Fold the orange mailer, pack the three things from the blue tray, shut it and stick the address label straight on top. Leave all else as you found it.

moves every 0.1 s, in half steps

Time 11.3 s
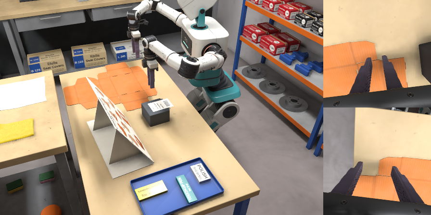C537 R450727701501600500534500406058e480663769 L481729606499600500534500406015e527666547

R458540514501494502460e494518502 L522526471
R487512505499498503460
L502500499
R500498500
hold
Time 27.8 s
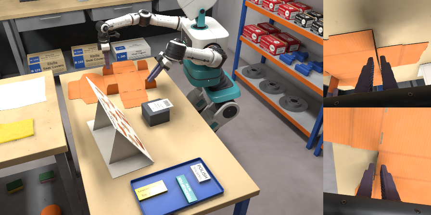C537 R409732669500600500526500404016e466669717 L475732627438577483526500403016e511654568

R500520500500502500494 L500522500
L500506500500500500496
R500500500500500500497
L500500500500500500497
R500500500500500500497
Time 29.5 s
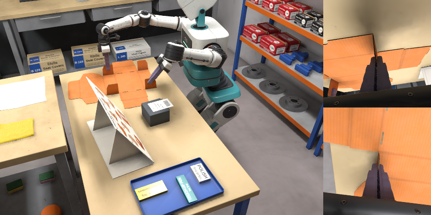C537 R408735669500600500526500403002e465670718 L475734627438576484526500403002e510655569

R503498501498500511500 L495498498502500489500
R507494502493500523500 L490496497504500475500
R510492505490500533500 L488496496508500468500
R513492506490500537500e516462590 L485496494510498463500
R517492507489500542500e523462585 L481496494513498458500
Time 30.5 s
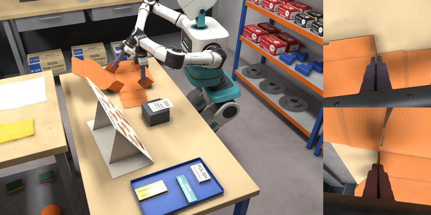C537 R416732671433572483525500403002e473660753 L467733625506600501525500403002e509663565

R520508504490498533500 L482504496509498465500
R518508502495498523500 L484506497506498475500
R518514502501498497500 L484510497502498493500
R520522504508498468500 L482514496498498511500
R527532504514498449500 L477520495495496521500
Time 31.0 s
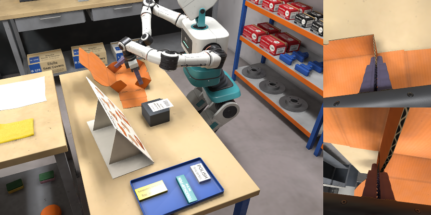C537 R420732673422560480525500403003e472662756 L464733624526596506524500403003e504668571

R530538502516496442504 L473526495493496523500
R532540502517496444500 L471530495492496526504
R530538502513496451500 L473530495494496525500e512492485
R528536501510496461500 L477528495495496523500
R528538501510494467500 L482526496494498519500
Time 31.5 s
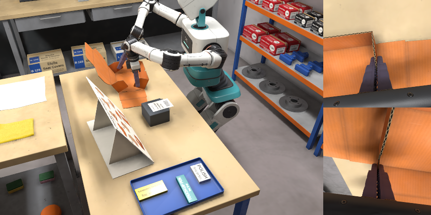C537 R424736674452587488524500403003e473658753 L459737623507600502525500403003e506666567

R518530498507496477500 L489522498496498512500
R511524496504496486500
L496514499
hold
hold
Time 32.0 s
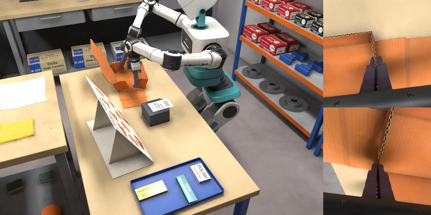C537 R426738674461591490524500403003e472659751 L457738623501600501525500403003e507666567

hold
R506516498501498497500 L496514501500498494500
R506514498499498503500 L496516499504498486500
R504512499499498504500 L496514499504498482500
R502510499499498504500e502494499 L496512499502500482500
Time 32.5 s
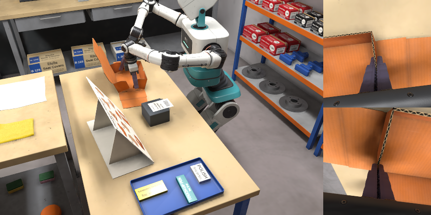C537 R427738674457589490524500403002e472659752 L457740623512599503525500403002e504669569

R501510497499498504500e501498502 L496512499502500482500
R503510497499498504500e499502504 L497512499502498482500
R504510499499498504500e500500500 L497512499502498482500
R504508499499498504500 L497512499503500484500
L497508499501500491500
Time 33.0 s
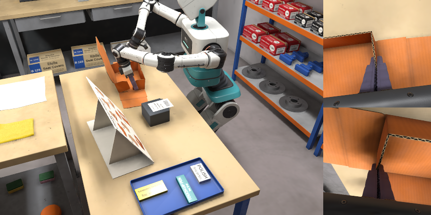C537 R427739674450586488524500403002e473658753 L456742622529595507525500403002e499673576

R501506497 L498504501499500498524
hold
L497504499
hold
hold
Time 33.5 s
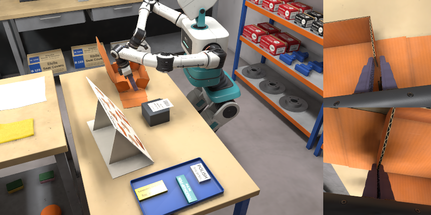C537 R427739674451586488524500403002e473658753 L456742622530595507525500403025e499674577

hold
L503494501500498500506
L513460502
L523424505498498501511
L528410507497488503500
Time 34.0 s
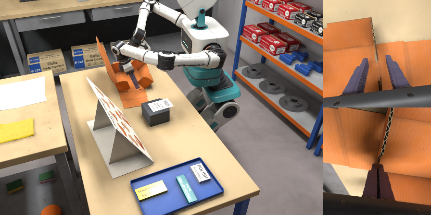C537 R427739674451586488525500403002e473658753 L459734623530595507526499403043e500670575

L526416508495474504514
L516442505494452506500e529454475
L508466504491434510513
L503482503489426512500
L499490503489426512513
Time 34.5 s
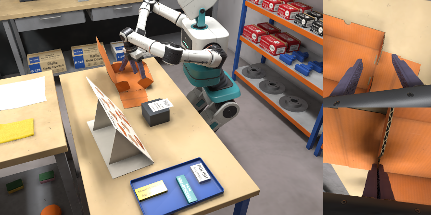C537 R427739674451586488525500403002e473658753 L463720625516598511568497427070e509658568

L496494501489426512500
L496494499489424512513e526466491
L497494499489424512500
L499496498489426512513
L499496496487426513500
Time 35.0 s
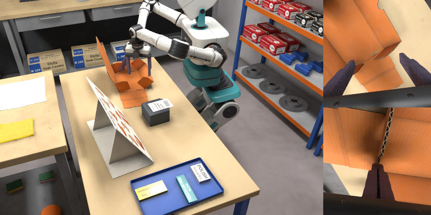C537 R427739674451586488525500403002e473658753 L462718624498600505599503489109e515650566

L499496496489430512500
L497498499494456506500e509474514
hold
hold
L500500500
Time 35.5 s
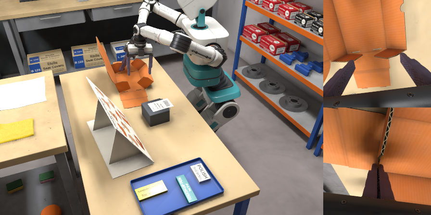C537 R427739674451586488525500403002e473658753 L462717624492600498597508523109e517644569

R502506499499498498490 L500504500500500500500
L503522501500498500500
L502540499
R502506499501500497500 L488532496500498500500
L473512495
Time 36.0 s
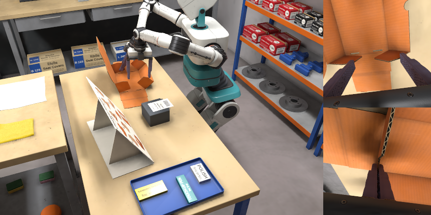C537 R427739674450586487525500403002e473658753 L460723624492600498597509524110e515647569

L468502494
L470502491
L470508491501500497500
L470514493501500496500
L470520493502500493500
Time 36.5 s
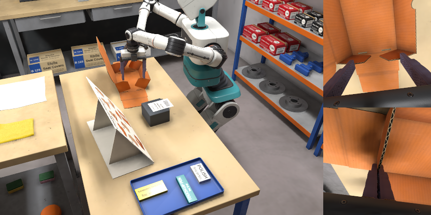C537 R427739674450586487525500403002e473658753 L453723622496600499597504524109e511650572

L472524493503500490500
L481522494
R500506500501500497520
hold
hold
